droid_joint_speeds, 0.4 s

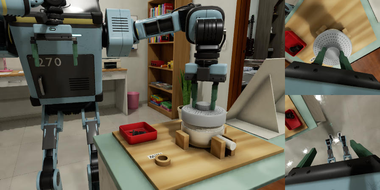R joints 127 11 -78 123 -75 97 -66, 299 2 253, 0 0 -100, 0 -100 0, 110. L joints -37 120 52 90 102 -74 163, 527 431 135, 0 1 -100, 67 74 0, 43. Torso joints 388. Base. Camera 1043 99 297, -94 26 -22, 27 96 0

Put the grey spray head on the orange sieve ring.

[0.00, 0.00, 0.00, 0.00, 0.00, 0.00, 0.00, 0.00, -0.02, 0.01, -0.01, 0.00, -0.01, 0.03, 0.00, 0.70, 0.000, 0.000, 0.000, 0.000]
